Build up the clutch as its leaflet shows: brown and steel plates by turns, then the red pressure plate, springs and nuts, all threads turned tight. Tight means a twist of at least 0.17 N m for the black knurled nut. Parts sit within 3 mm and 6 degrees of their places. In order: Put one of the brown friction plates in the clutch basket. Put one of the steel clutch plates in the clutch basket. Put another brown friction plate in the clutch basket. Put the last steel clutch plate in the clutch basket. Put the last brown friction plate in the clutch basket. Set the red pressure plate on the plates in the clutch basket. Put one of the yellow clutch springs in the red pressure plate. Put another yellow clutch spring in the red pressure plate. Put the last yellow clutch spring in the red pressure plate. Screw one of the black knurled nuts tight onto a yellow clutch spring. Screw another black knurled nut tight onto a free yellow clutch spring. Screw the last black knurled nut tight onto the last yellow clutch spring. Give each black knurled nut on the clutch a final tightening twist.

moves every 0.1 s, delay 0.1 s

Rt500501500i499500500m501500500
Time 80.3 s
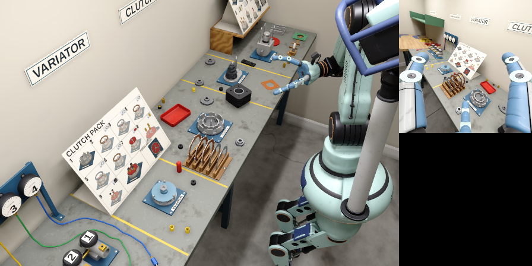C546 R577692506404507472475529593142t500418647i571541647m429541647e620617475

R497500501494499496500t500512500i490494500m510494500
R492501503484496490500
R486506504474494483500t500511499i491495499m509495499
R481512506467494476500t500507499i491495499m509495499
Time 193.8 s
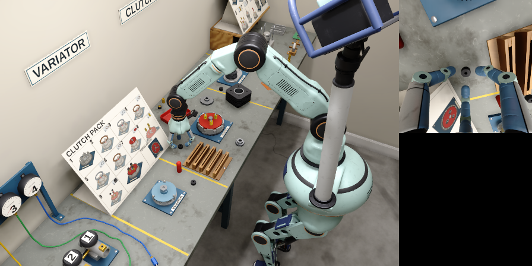C546 R479773500500600500522500402044t500470646i526515646m474515646e542651485

hold
hold
R500504499t500504500i497498500m504498500
R500509498
R500511499t500504500m504498500
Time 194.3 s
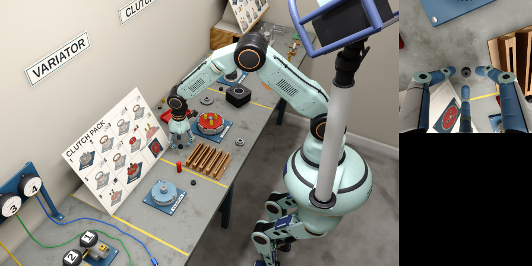C546 R479774500500600500522500402043t500471646i525515646m475515646e542652486

R500510499t500504500i497498500m504498500
R500507500t500504500i497498500m504498500
R500503500t500504500i497498500m504498500
R500501500t500504500i497498500m504498500
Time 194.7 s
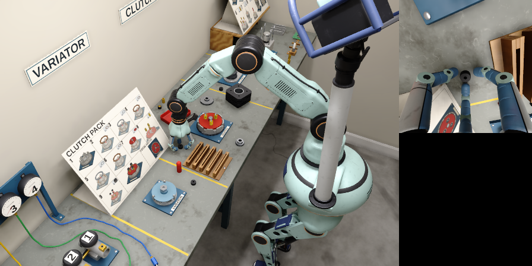C546 R479778499500600500522500402034t500476646i522513646m479512646e540654486

Rt500504500i497498500m504497500
Rt500504500i497498500m504497500
Rt500504500i497498500m504497500
Rt500504500i497498500m504497500
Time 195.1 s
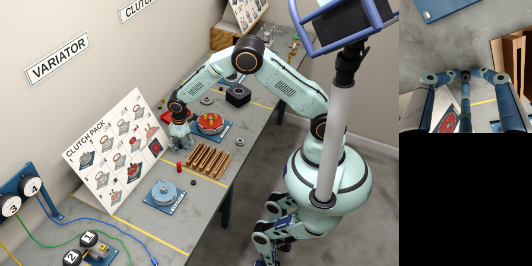C546 R479778499500600500522500402024t500481646i518510646m483510647e540654486

R501499501t500504501i497498501m505497500
R501493501t500499500i501501500
R501483501500499500500t500503498i496498498m505497497
R506471507501495505500t500508495i489494494m510494494
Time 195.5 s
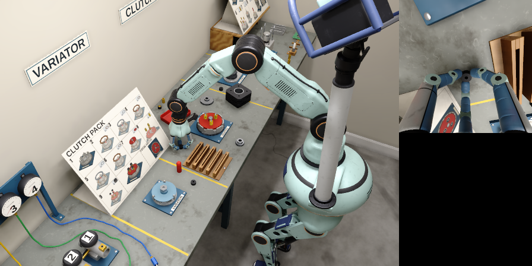C546 R479777500500600500522500402019t500483648i517510647m485508648e541653486

R514462515503491510500t500513494i483490491m514492491
R523459526504488510500t500513494i483490491m515492491
R529462535505485507500
R532466540505483503500
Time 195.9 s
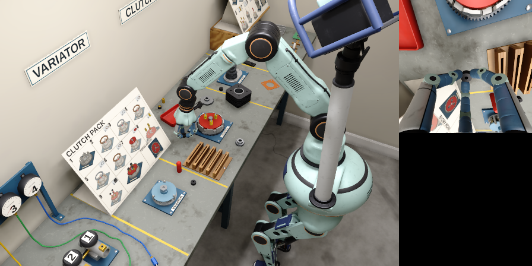C546 R484762506489599503533507406016t500485646i516509646m487507646e553640486

R533471541505482498500
R534479543502482493500
R533489543499484490500
R525505535497488489500
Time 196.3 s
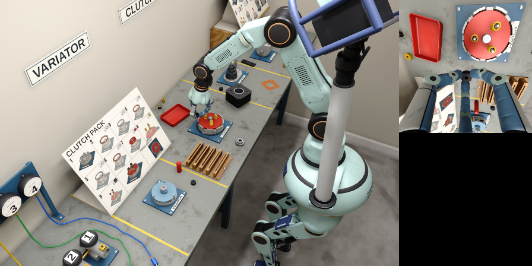C546 R498749524488599505556511418016t500485646i516509646m487507646e566631490

R516518524497491491500
R508520512498495494500
R503515504
R501507500
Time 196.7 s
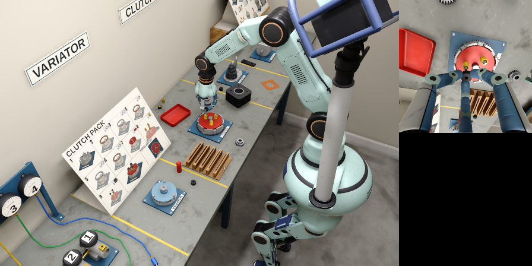C546 R507754535500600500568500426016t500485646i516509646m487507646e563636497

Ri485489491m515494492
hold
hold
Rt500509495i486491492m512494493
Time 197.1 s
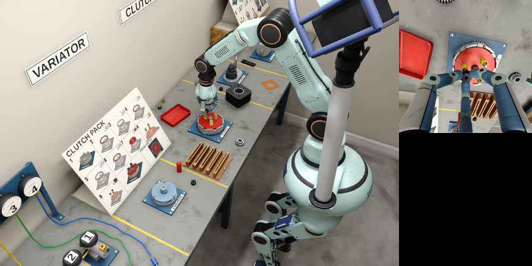C546 R507756535501600500568500426016t500485646i516509646m487508646e562637498

Rt500507497i489493494m509495495
hold
hold
R499501500
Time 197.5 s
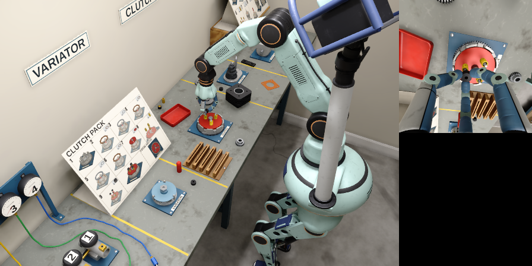C546 R507756535501600500568500426016t500485646i516508646m487508646e562637498

R498503500501500500500
R498504500501500499500
R499504500
R499503500
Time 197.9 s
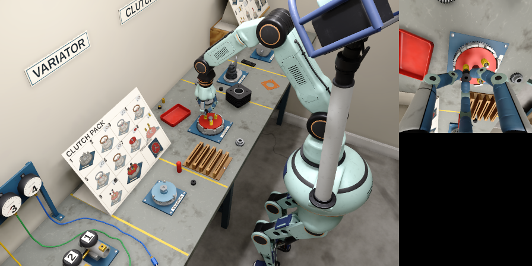C546 R506757535501600501568500426017t500484646i516508646m487508646e561637498

R500504500
R500504500
R500504500
R500504500
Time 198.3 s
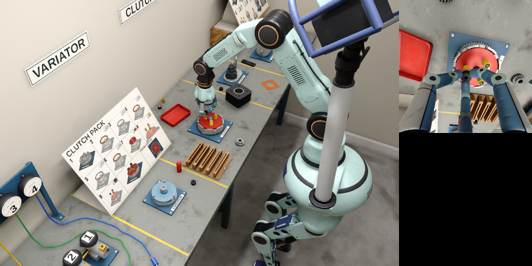C546 R506759535501600501568500426017t500484646i516508646m487508646e560638498

R500504500
Rt501509496i487492493m511495495
R500500500t501511495i485490491m513493493
Rt501511495i484490491
Rt501511495
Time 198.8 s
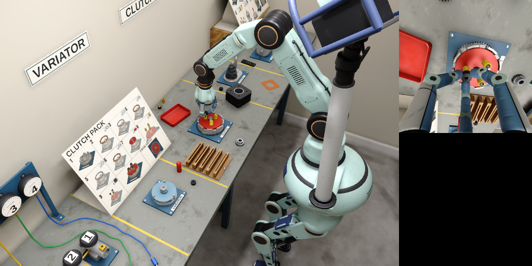C546 R506759535501600501568500426016t500485646i516508646m487508646e560638498

Rt501511495
Rt501511495
hold
R500500500500504500500t501507497i488492494m508496496
R500500501500516500500t501507497
R500500501501530501500t501508496i487493493
R500500501501544501500t501508496
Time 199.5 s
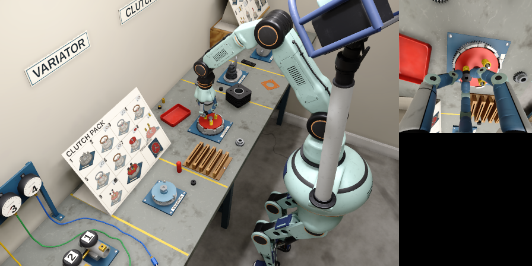C546 R506759535501600501560500420017t500485646i517508646m487508646e560638499

R500500501501554501500t501508496m509495495
R501501501500557500500t501509495i485492492m511494494
R501500500500557500500t501510495i484490491m513493493
R501500500501558500500t501511494i483490490m514492492
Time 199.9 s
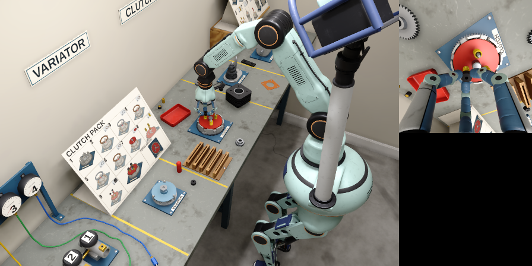C546 R506760535501600501490501400016t500485646i516508646m487508646e560638499

R501500500501558501500t501511494
R501500500501558501500t501511495m513492493
R501500500501558501500t501512495
R501500499501558500500
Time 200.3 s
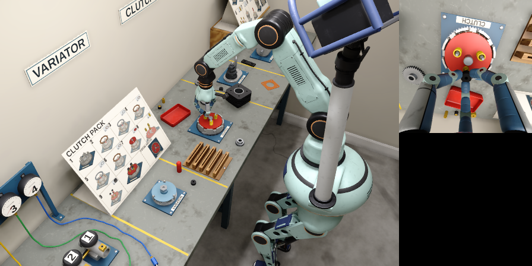C546 R507760535501600501418502443016t500485646i516508646m487508646e561638499

R501500499500558500500
R501500499501557501500t501512494
R501500499501558501500
R500500498501559501500
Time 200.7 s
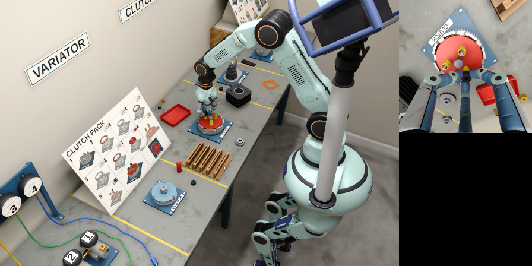C546 R507760535501600501403501524016t500485646i515508645m486508646e561638498

R500500498501558501500
R500500498501558501500
R499500499500559501500
R499500499500558501500
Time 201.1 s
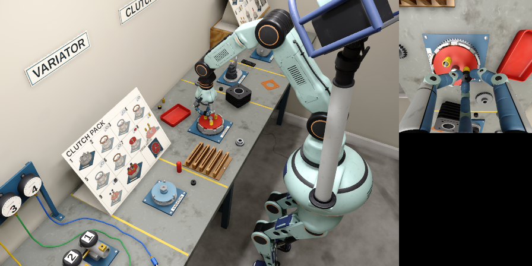C546 R507760535501600502456499590016t500486646i515509645m486508646e561638498

R499500499501557500500
R499500499501559500500
R499500499501558501500t501511494i485490491m515493492
R499500499501557501500
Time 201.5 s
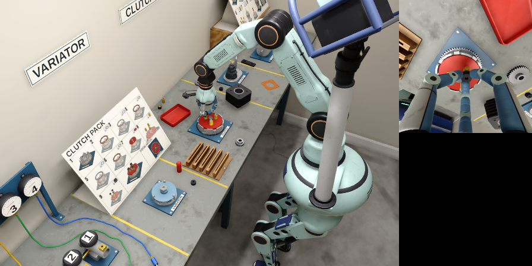C546 R507760534502600501530498595016t500486646i515509645m486508646e560638498

R498500500501557501500
R498500500501558501500t501510495m514492492
R499500501501559501500
R499500501501558500500
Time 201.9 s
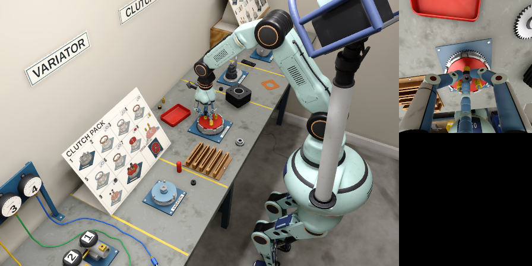C546 R507760534501600501595499530016t500486645i516509646m487509646e560638498

R499500501501551500500t501510495i483490490
R499500500501529500500t501510495
R500500500t501510495i484491491
R500500500500501500500t501508496i486493493m509494495
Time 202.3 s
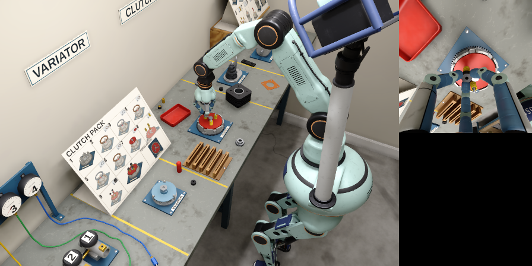C546 R506760534501600501593499463016t500486645i516509646m487508646e560639498

Rt501507497i488494494m508495496
R500500500500498500500t501504498i492495496m505497497
R500500500500491500500t500501499i498499499m502499499
R500500500500479500500t500499500i501500500m499501500
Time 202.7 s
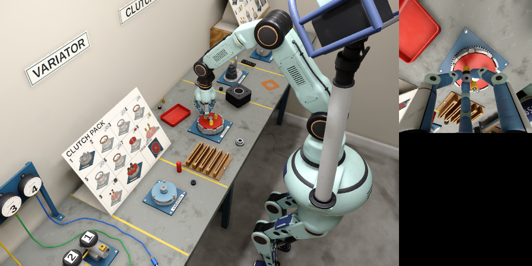C546 R506760535501600501593499463017t500485646i516509646m487508646e560638498

R500500500499460500500t500497500i503501500m498502500
R500500500499446499500m498502500
R500500501499442499500
R501500501499440500500i499499500
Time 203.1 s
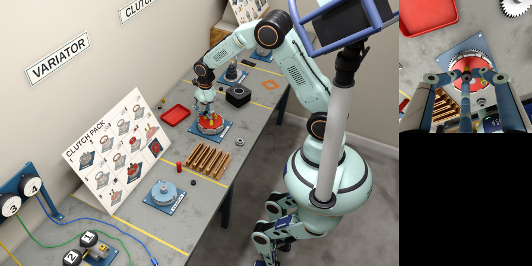C546 R506760535501600501599498516022t500482646i519510646m484510646e560638498

R501500500499440500500
R501499500499440499500i498499500
R500499500499441499500t500498500i499500500m499501500
R500500500499440500500i500501500
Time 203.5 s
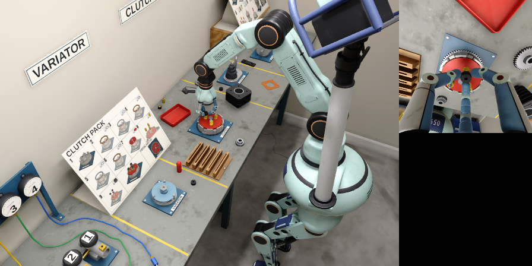C546 R507760535501600501550498587023t500482646i518509646m483510647e560638498

R500500500499440500500t500497501m498500500
R501500501499440499500i501501501
R500500501499440499500
R500500500499440499500
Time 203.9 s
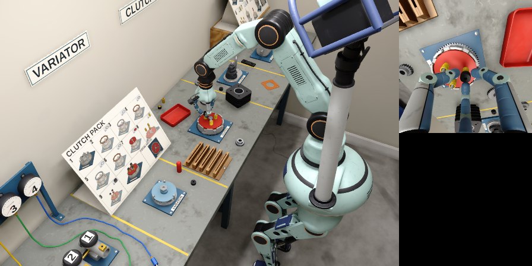C546 R507759535501600501464499593026t500479646i518510646m482511647e561638498

R500500500499440499500
R500500500499439500500
R500500500499440500500
R500500500499440499500
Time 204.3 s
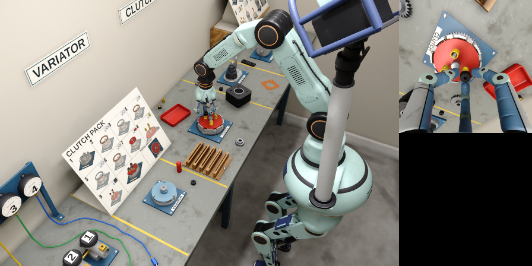C546 R507759535501600501405501530027t500479647i519511647m482510647e561638499

R500500500500439499500
R500500500499439499500
R500500500499440499500
R500500500499440500500
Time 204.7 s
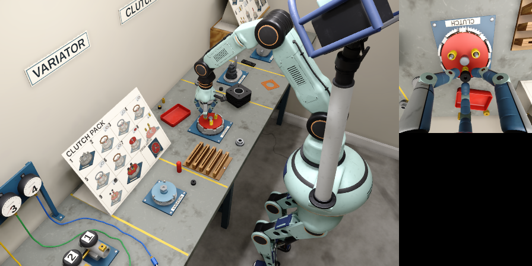C546 R507759535501600501417502444027t500479647i519511647m482510647e561638498

R500500500499440500500
R500500500499439499500
R500500500500440499500
R500500500499440500500
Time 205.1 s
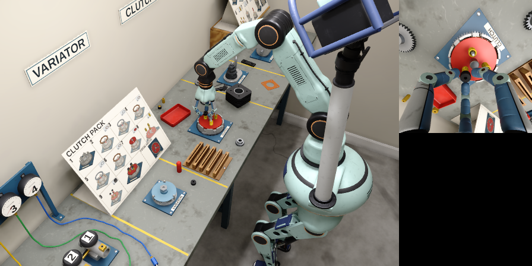C546 R507759535501600501481501402027t500479647i519511647m482510647e560638499

R500501500499439499500
R500502500500448499500
R500501499500469500500
hold
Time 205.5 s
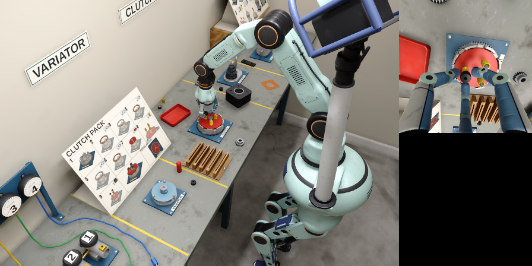C546 R507760535502600501563500422027t500479647i519511647m482510647e560638498

hold
hold
R500500500500503500500t500505500i495497500m504498500
R500500500500507500500
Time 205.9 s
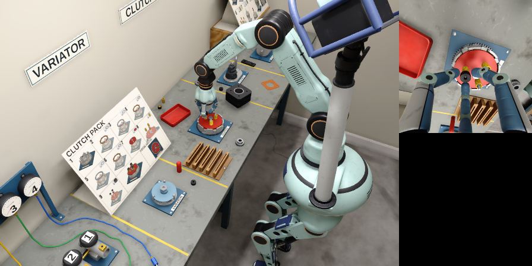C546 R507760535501600502576500435027t500479647i519511647m482510647e560638498

R500500500500515500500t500505500i495497500m504498500
R500500500500524500500t500500499i499499500m504498500
R500500500500539500500t500500499i499500499m504497500
R500500500501552501500t500505498i494497497m504498498
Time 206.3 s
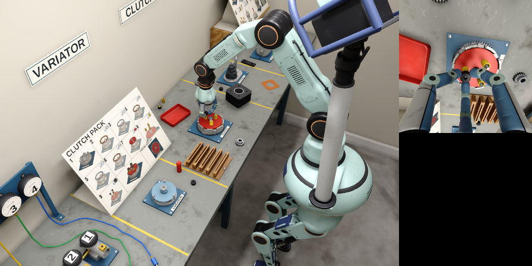C546 R507760535501600501560500420019t500482647i516508648m485509647e560638498

R500500500501558501500t500510497i487494494m509494495
R500500500501559501500t500515494i482491490m514491490
R500500500501560500500t500515493i482491490m515490490
R500500500501559500500i483490490
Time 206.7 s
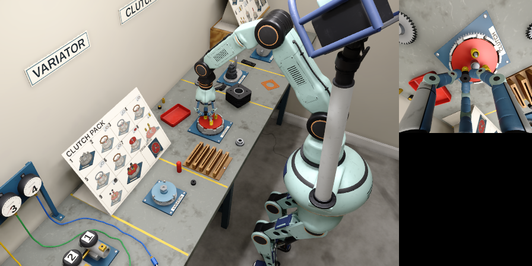C546 R507760535501600501482501402017t500483647i514508647m487508647e560638498

R500500500501559501500
R500500500501559501500
R500500500501559501500
R500500500501560501500
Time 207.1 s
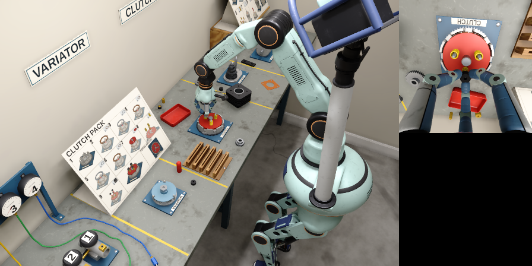C546 R507760535501600502413502451016t500484646i514508646m486508646e560638498

R500500500500560501500
R500500500500559501500
R500500500501559501500
R500500500501560501500
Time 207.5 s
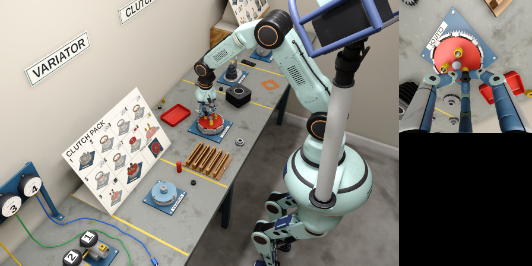C546 R507760535501600501407501536016t500484646i514508646m486508646e560638499

R500500500501559501500
R500500500501559500500
R500500500501559500500
R500500500501560501500
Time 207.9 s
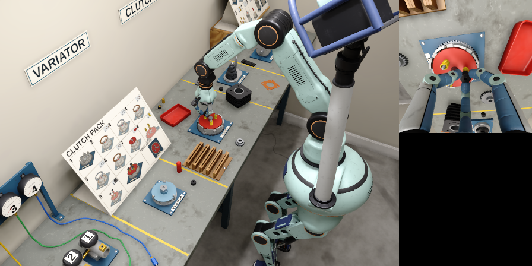C546 R507760535501600501468499595016t500484646i514508646m486508646e560638499

R500500500501560501500
R500500500501559501500
R500500500501559501500
R500500500501559501500t500513494i484490491m515489490
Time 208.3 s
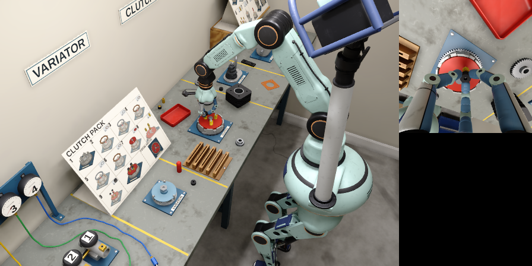C546 R507760535501600501544498590016t500484646i514508646m486508646e560638499

R500500500501559500500
R500500500501559500500
R499500500501559501500
R500500500501555501500
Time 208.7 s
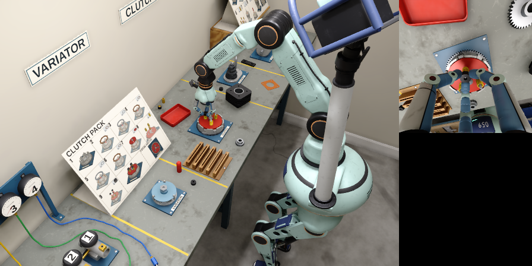C546 R507760535501600501599498513016t500484646i514508647m486508646e560638499

R500500500500534500500
R500500500500513500500
Rt500511495i487491493m513491492
Rt500509496i489492494m511492494
